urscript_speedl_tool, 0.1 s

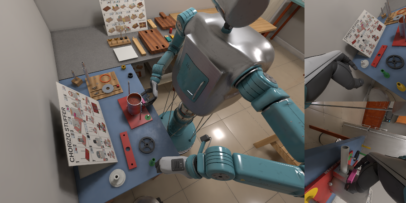R 21 766 511, -75 50 -42, 53 9 -84, 36, tips 15 12 124, 15 81 126, 6 44 71. L 111 578 88, 0 100 0, 100 0 -1, 20, tips 15 -22 124, 15 -71 125, 7 -43 74. Base. Camera 840, 8 83 55, 99 -10 0

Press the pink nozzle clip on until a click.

speedl(in_tool([-0.028, -0.002, -0.016, -0.08, 0.83, -0.01]), a=5) # right
rq_move(160) # right
set_thumb([0.000, 0.000, 0.000]) # right
set_index([0.000, 0.000, 0.000]) # right
set_middle([0.000, 0.000, 0.000]) # right
speedl(in_tool([0.000, 0.000, 0.000, 0.00, 0.00, 0.00]), a=5) # left
rq_move(201) # left
set_thumb([0.000, 0.000, 0.000]) # left
set_index([0.000, 0.000, 0.000]) # left
set_middle([0.000, 0.000, 0.000]) # left
set_base([0.000, 0.000, 0.00])
